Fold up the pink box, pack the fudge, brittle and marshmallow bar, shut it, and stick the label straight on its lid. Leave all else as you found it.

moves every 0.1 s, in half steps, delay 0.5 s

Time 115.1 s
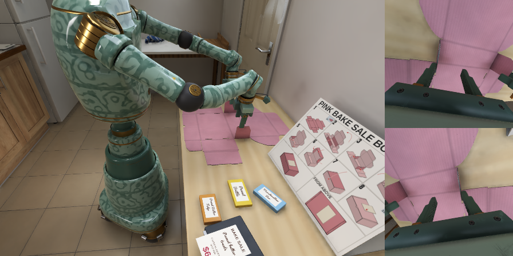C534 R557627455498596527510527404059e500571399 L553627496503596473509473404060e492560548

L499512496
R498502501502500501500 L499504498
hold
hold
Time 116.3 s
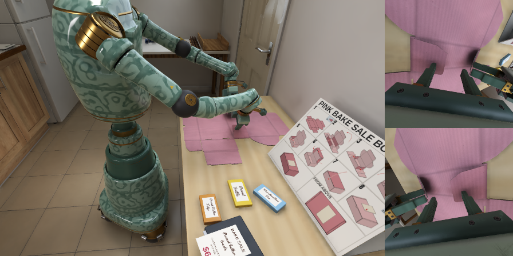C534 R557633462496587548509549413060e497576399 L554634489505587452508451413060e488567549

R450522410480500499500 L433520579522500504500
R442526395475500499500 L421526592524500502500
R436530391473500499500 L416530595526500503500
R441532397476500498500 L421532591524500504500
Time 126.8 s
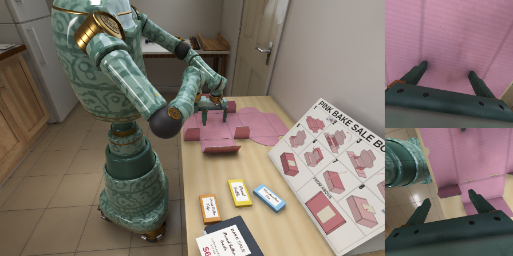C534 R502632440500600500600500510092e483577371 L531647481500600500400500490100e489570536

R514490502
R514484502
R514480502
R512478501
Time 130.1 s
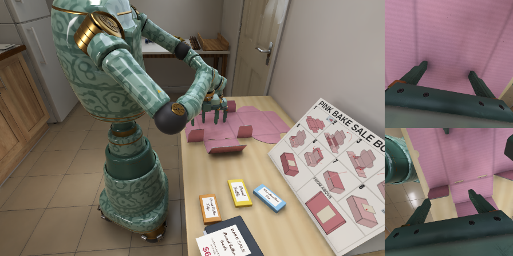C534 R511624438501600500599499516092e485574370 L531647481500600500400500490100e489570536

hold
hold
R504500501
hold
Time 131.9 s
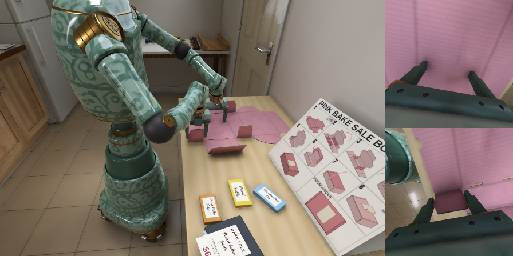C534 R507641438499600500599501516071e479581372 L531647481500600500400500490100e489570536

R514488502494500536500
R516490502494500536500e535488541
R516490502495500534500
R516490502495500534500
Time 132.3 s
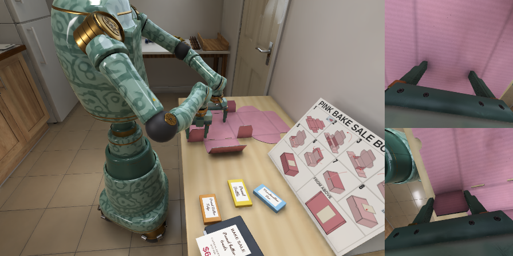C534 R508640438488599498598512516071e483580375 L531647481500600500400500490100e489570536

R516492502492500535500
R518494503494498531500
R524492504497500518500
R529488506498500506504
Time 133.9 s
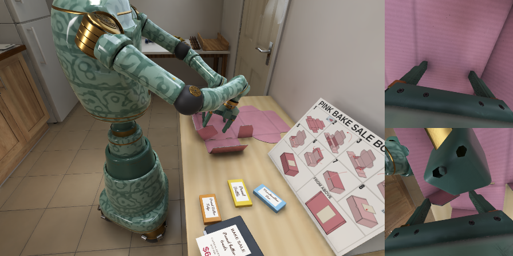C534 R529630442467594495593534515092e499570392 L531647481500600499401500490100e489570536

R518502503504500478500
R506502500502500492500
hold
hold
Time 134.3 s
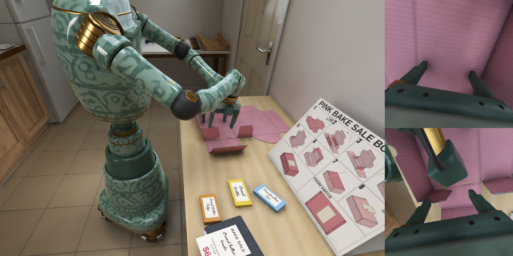C534 R536629443491600498598509516092e496573388 L531647481500600499401500490100e489570536

R502504501 L498468499502498501500
L499422498502494501500
R500502500 L501400496500490500500
L495406496500490500460
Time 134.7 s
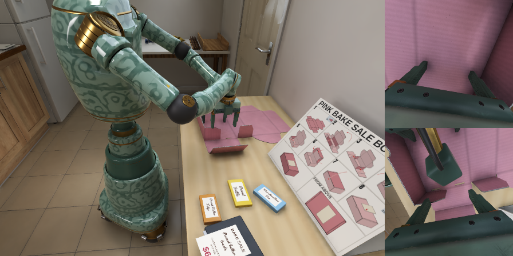C534 R538629443499600500599501515092e495573386 L531647481500600500401500490100e489570536

L483434495499494502460
L465464492499498504460
L437484487499498504480
L415494483500500506500
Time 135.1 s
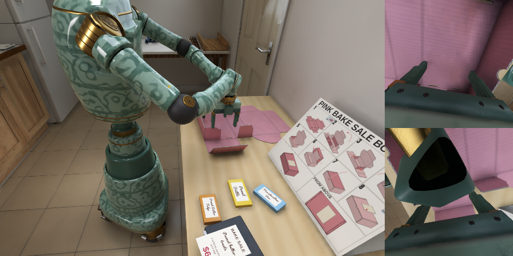C534 R538629443499600500599501515092e495573386 L531634480500600500401500485100e492564540

L423506485500500506500
L447518490
L476546496499500504500
L500570500
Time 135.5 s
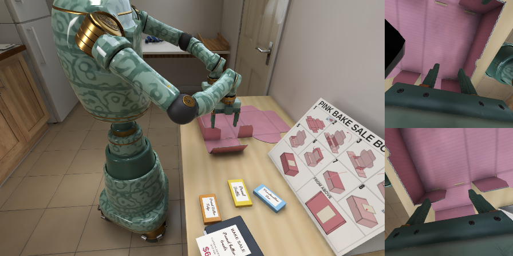C534 R538629443499600500599501515092e495573386 L523624478499600499402499482040e493560544

L512576503
L514570502
L510556503
R500498500 L504538501
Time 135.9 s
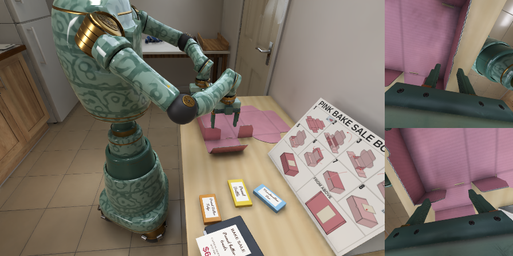C534 R538629443499600500599501515092e495573386 L511629476496600499402496482040e491563545

R504480501 L502524501
R512464501 L502516501
R536470506 L500514500
R561486510500498500500 L500518500
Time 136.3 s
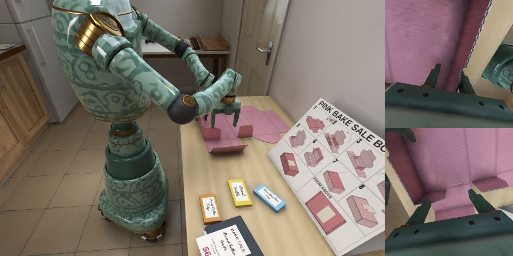C534 R538629443499600500599501515092e495573386 L514644476495600499402495483040e487571541

R581496514
R591498515500498500500 L499518502
R586500513
R572504511501498498500
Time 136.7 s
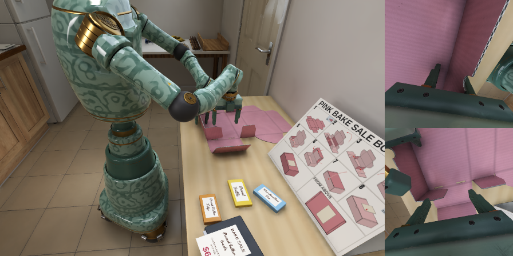C534 R542623444500600500599500515092e497570388 L514647476497600499402497483041e486573540

R545518508
R520536503
R508562500
R504576499501500498494
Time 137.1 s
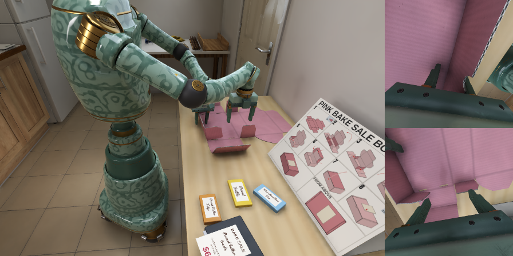C534 R560623446499600500599501517092e504565403 L514647476498600499402497483040e486573540

R502564501
R498548499498500499481
R500528500
L499518502
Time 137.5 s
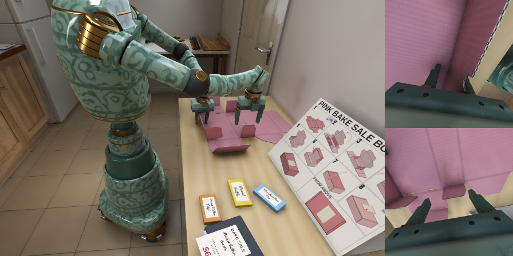C534 R566631447499600500598501518092e504564413 L514647476498600499402498483040e486573540

R494506498502500494500
R490502497504500486500
R489496495506500479500
R486494496505502472500
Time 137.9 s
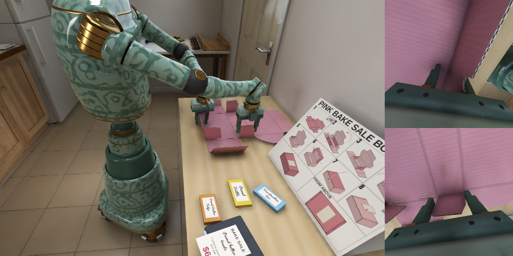C534 R567640448501600500598499518072e503565419 L514647476498600499402497483040e486573540

R486494496506502471500
R484496498506500471500
R484496498506500469500
R482494497507500473507
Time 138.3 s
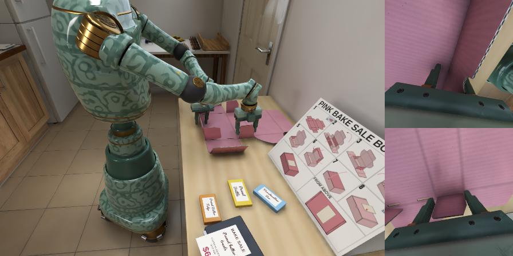C534 R566639447513599502597486518072e501571407 L514647476498600499402497483040e486573540

R472488497502500499500
R464482494498500522509
R471476494495500534500
R471476494494500538506
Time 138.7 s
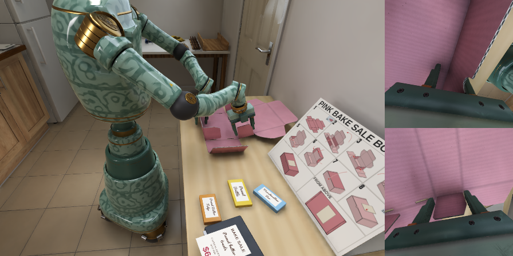C534 R564638447539592506591461517072e494577392 L514647476498600499401497483040e486573540

R468474495494500538500
R469474494492500537500
R469478494494500529500
R468482495496500522500
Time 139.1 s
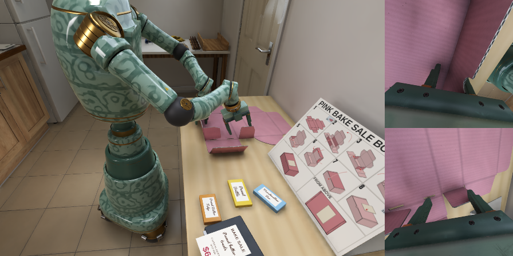C534 R557634446530595505594469517086e494576389 L514647476498600499401498483040e486573540

R467490493
R467496493498500506500
R465502492
R467506493
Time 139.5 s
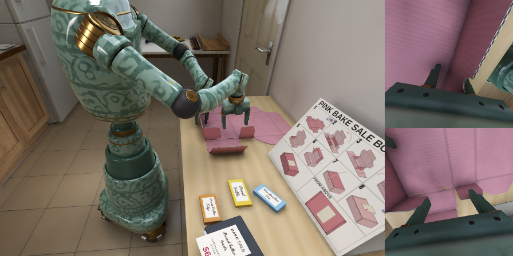C534 R550628445506600501598494517092e498571392 L514647476498600499401498483040e486573540

R468510495
R472512497
R482518497
R494522498
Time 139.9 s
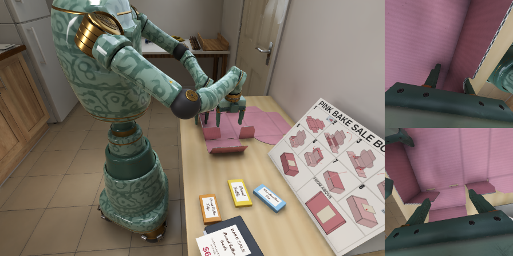C534 R542627443501600500598499517092e497571388 L514647476498600499402498483040e486573540

R499526502
R499528502
R498528499
R498526499502500499484
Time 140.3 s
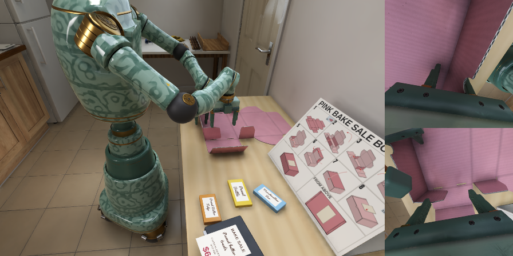C534 R537627442501600500598500517091e495572384 L514647476498600499402498483040e486573540

hold
hold
hold
hold
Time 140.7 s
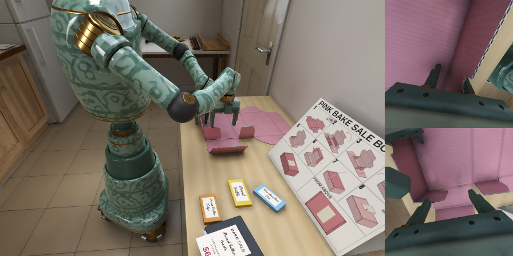C534 R537628443498600499598502518091e495572386 L514647476498600499402497483040e486573540

hold
L499504502
L500492500
L507490504501504502500
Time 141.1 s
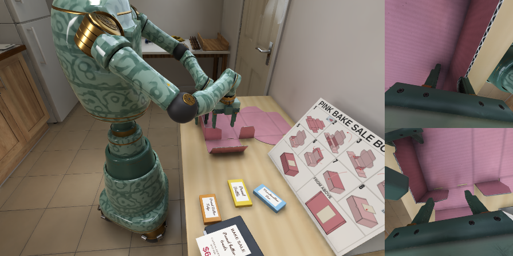C534 R537629443499600500598501518075e495572386 L514647476498600499402497483040e486573540

L515492506499508502500
L514500504
L510506503500504500500
L504510501
R494512498 L502512501
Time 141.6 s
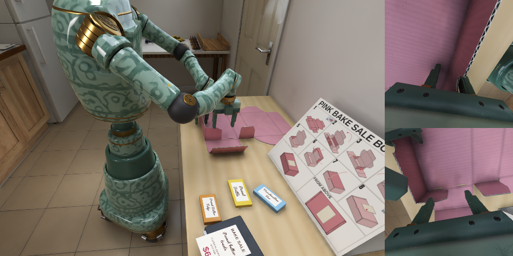C534 R538629443498600500598502518075e495572386 L514646476496600499401496483040e487572540

R496488499 L500514500
R502462501501500498518 L500518500
R518458501
R534476503501502498500
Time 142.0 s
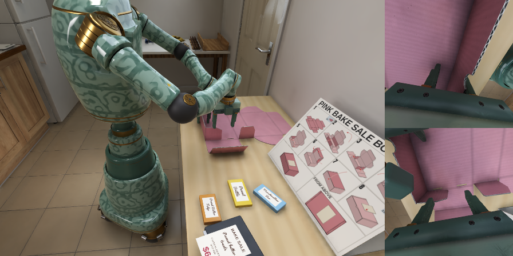C534 R538629443499600500598501518074e495572386 L517647477496600499401496488041e487572540

R557492505500504500500
R575498506500504500500
R585500507500504500500
R590500506
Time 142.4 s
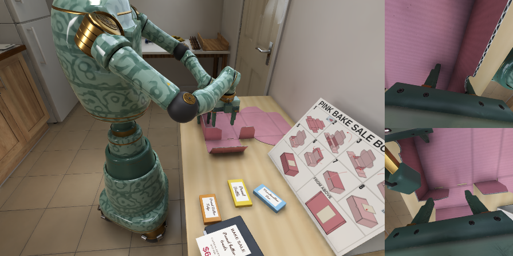C534 R538623443500600500598500518092e497569385 L517647477498600499401497488040e487572540

R579502505501504498500
R561504504
R537516502
R518526501
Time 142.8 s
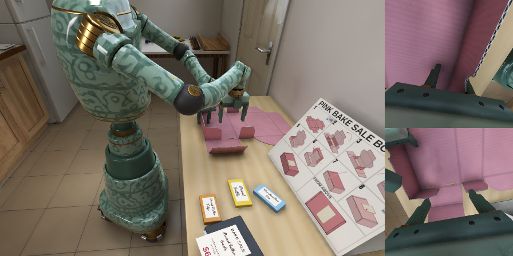C534 R551621444499600500599500515092e502566395 L517647477498600500401498488040e487572540

R508520500
hold
hold
hold
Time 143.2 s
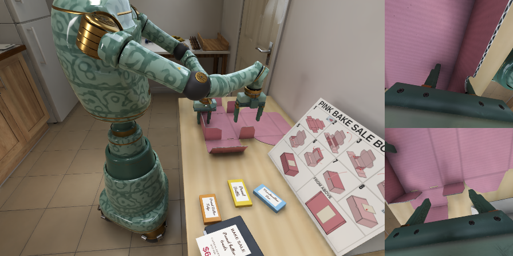C534 R566622445499600500599501513092e506562407 L517647477498600500401498487040e487572540

hold
hold
hold
R504502499
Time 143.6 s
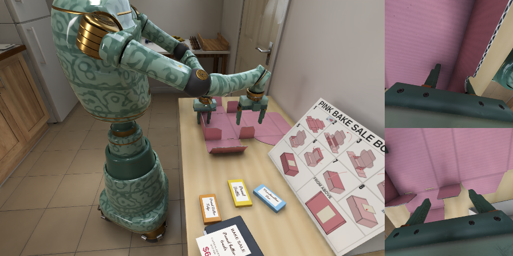C534 R567625445500600500599500513092e505562409 L517647477498600500401498487040e487572540

hold
R502502501
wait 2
R502524501
R504546501
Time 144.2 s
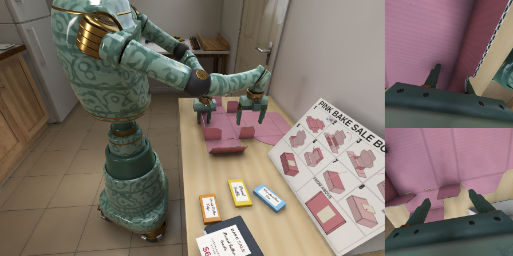C534 R567625445500600500599500513092e505562409 L517647477498600500401498487040e487572540

R504554499
R504554501500500500494
R502546501
R502536501500500500484
R502522499
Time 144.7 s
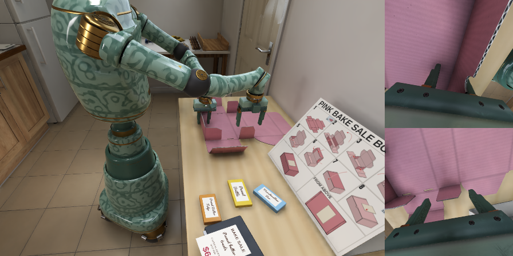C534 R567630445500600500599500513092e505563411 L517647477498600500401498487040e487572540

R504510499
R504502499500502492500
R501496498500502484500
R495494496503500474500
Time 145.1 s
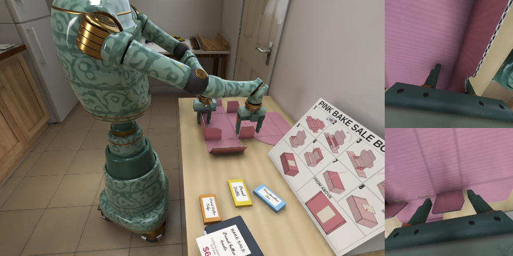C534 R568640445500600500599500513072e504564419 L517647477498600500401498487040e487572540

R492492498505500468500
R490492497505500468500
R490494497506500469500
R490496499507500467500
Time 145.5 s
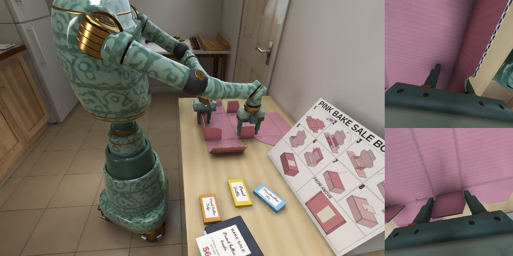C534 R568640445506600500599494512071e503567412 L517647477498600500401498487040e487572540

R486494498503500472507e476512452
R476488498501500496500
R468484495499500520514
R468480495495500534500
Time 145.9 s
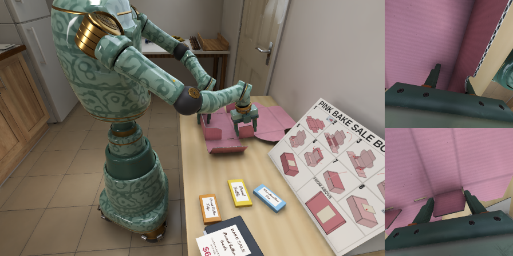C534 R566638445535594504593465512072e497574395 L517647477498600499401498487040e487572540

R466478495496500538505
R464478496495500540500
R466480497494498538500
R476490498496498524500
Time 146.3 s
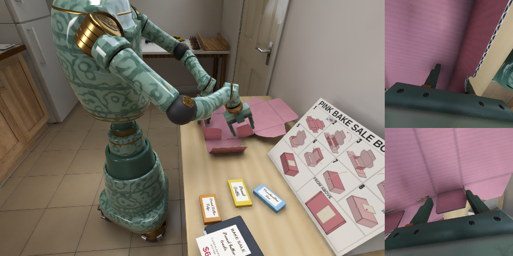C534 R561635444537593505592463512087e494574388 L517647477498600500401498487040e487572540

R490502497499500510500
hold
hold
R480500497499500512500
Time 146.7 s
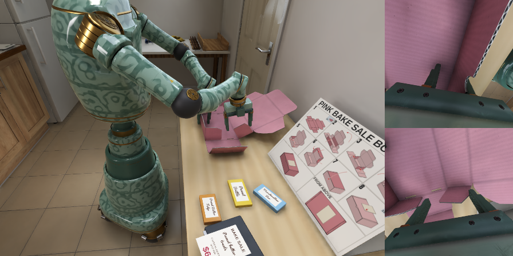C534 R554629444512599501598488513093e499569391 L517647477498600500401498487040e487572540

R464494494497500518500
R460496493498500514500
R462502494
R462508494
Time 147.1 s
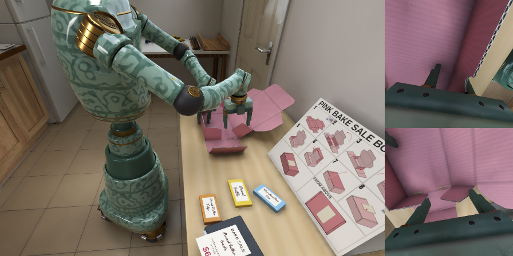C534 R553628443508600501599492513093e499569391 L517647477498600500401498487040e487572540

R464512494
R464514494
R468518495
R484522498
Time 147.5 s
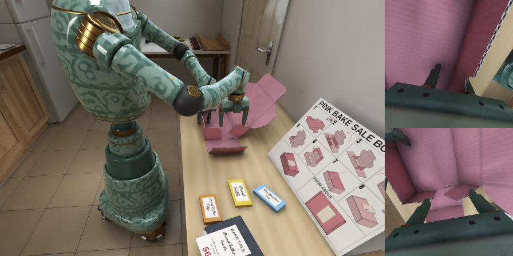C534 R546626442502600501599498513092e498568387 L517647477498600500401498487040e487572540

R500524500
R504522499
R504522499498500506484
hold
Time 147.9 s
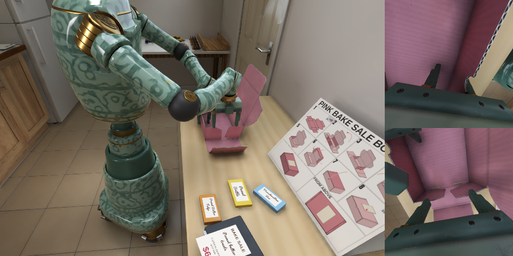C534 R538628441502600501599498513092e496570383 L517647477498600500401498487040e487572540

hold
hold
hold
hold
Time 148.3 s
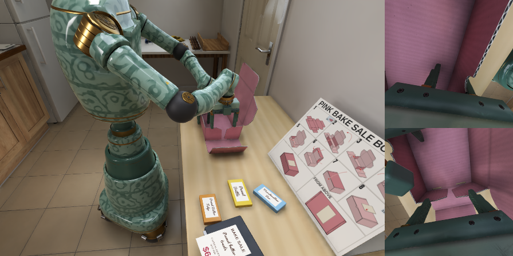C534 R538628442503600500599497513090e495570383 L517647477498600500401498487040e487572540

L498464499
L500412500
L503392503
L500404506501498502500
L504436522504484501500
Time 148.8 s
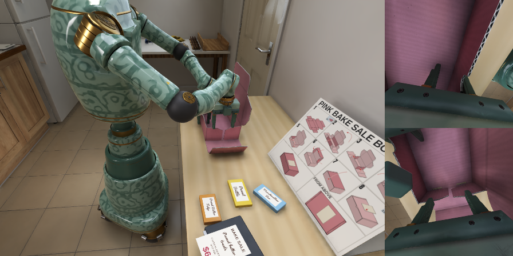C534 R538629442501600500599499513075e496570383 L517647477498600500401498487040e487572540

L509466542507468498460
L512486570510452492500
L516496587513440489500
L517500596515436490500
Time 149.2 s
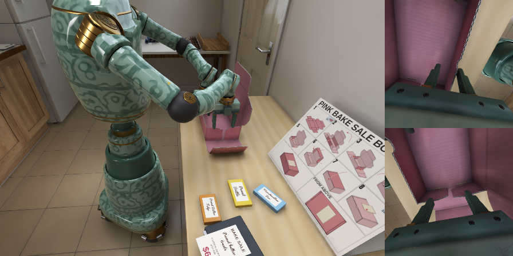C534 R538629442501600500599499513075e496570383 L517629478497600499401497487040e492562545

L517502598515434492500
L515502597515434490500
L515500595515434490500
L515502595515434490500
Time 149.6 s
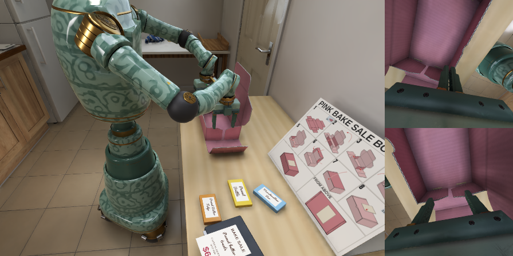C534 R538629442501600500599499513075e496570383 L518622490501600505409503459000e491556555

L515502597515434490500
L513502597515434490500
L513504591515436490500
L513516568510448492500
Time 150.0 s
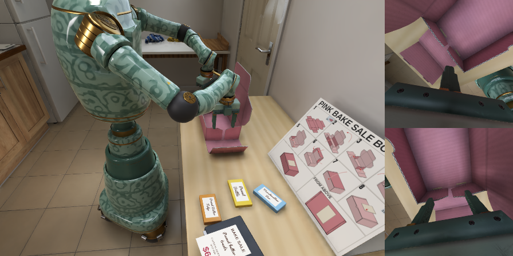C534 R538629442501600500599499513075e496570383 L522622514504598519446518417000e488551566

L507536543504466495500
L506560516495484496500
L506578493486494498500
L506580479474500497500
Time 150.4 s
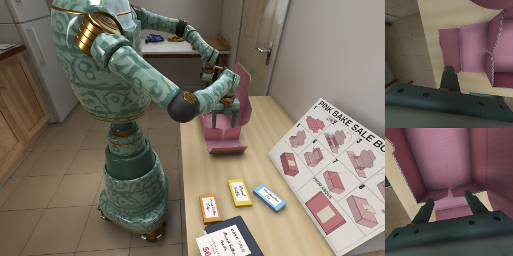C534 R538629442501600500599499513075e496570383 L524623533500596529489529405000e485547574

L505570472464502494500
L503556468464502494500
L501546465470502496540
L502524469480502497540
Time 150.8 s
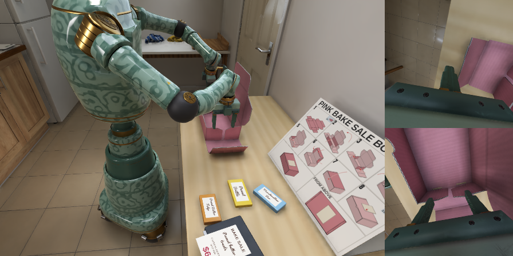C534 R538629442501600500599499513075e496570383 L526633541496596528512529405000e482553574

L501512475492502500540
L501504490500502500511
hold
R500498500 L497498495
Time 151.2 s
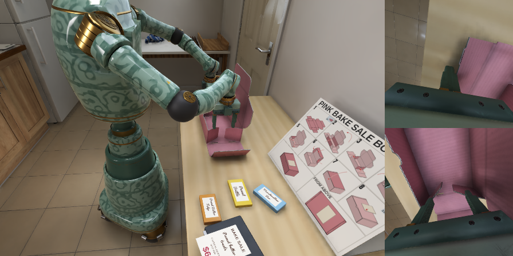C534 R538629441500600499599500513076e496570384 L527646537499600506513506401000e476561577

L501496490
L501486490
L500474492
L500466492
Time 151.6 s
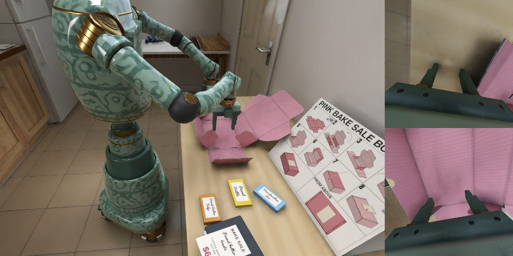C534 R538631441500600500599501513075e495571384 L527648534500600500512500401052e476562576

L499462487
L501460480
L502460471
L504464462
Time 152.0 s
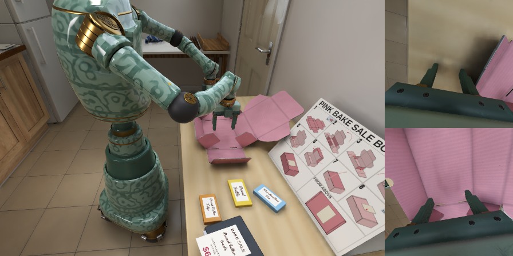C534 R538631441500600500599500513075e495571384 L527646532500600500512500401052e477561576

L504470454
L504478454501500496500
L503484457500500492500
L505486468500500492500
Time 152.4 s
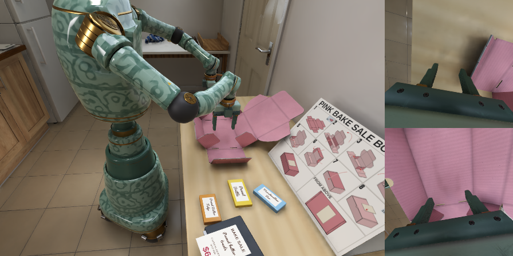C534 R538631441500600500599500513075e495571384 L527637528500600500512500401052e479557576

L506486479500500492500
L505476491499500489500
L500466500497500487500
L501462502494500484500
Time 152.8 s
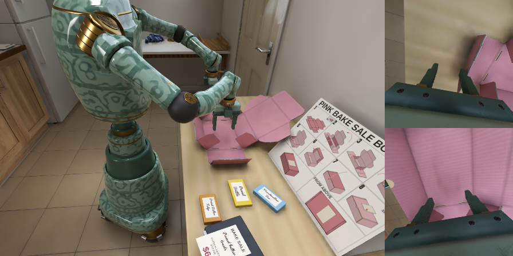C534 R538631441500600500599500513075e495571384 L528631519502600501512500401052e483555572

L504468495489498480500
L509482475482498481500
L513496460479498480500
L514514450477498479500
